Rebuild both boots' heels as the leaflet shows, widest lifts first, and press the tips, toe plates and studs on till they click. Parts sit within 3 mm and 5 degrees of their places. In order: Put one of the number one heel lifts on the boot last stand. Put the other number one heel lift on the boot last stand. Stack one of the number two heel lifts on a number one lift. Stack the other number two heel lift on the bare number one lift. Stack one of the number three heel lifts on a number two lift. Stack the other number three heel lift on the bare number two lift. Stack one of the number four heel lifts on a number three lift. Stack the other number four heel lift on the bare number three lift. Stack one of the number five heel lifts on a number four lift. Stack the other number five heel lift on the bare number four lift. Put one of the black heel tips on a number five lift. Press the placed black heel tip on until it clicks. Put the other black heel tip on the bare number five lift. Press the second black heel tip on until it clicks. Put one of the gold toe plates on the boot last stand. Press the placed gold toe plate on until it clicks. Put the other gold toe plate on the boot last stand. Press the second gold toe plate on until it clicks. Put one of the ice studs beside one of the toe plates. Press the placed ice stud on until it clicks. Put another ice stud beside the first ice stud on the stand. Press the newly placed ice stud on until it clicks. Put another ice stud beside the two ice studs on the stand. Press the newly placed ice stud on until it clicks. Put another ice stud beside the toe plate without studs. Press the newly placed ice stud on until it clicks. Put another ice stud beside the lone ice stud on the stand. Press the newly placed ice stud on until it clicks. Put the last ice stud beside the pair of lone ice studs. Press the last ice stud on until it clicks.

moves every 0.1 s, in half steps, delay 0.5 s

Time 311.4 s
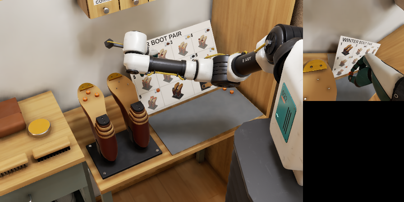C543 R481728538500600499525501597004t515533624i516559626m507544567r490541560l479541554e551700495

R503516500
hold
R501498498
hold
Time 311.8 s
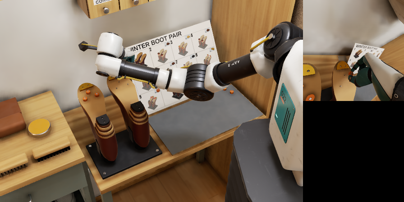C543 R461725531501600499521500598004t515533624i516559626m507544567r490541560l479541554e529696479

hold
hold
R504496498
Rt502507498i501494498m500500499r499501499
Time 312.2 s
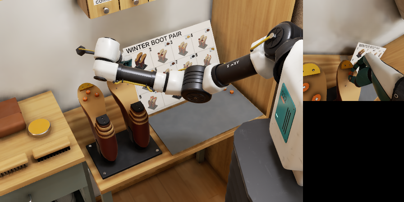C543 R460729531500600500521500598004t515533624i516559626m507544567r490541560l479541554e530697479

hold
hold
hold
hold
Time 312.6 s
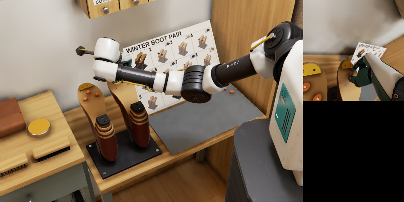C543 R460729531500600500521500598004t515533624i516559626m507544567r490541560l479541554e530697479

R502500497
R504502498
R504504498
R503504500
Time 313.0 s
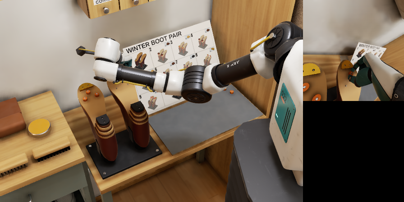C543 R460729531500600500521500598004t516533624i516559626m507544567r490542559l479541554e530697479

R501504498
R502506497
hold
R502502497
hold
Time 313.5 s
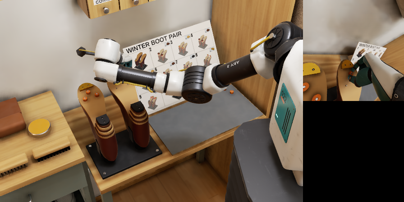C543 R461730531500600500521500598004t516533624i516559626m507544567r490542559l479541554e530697479

hold
R501490498
R501484498
R501482498
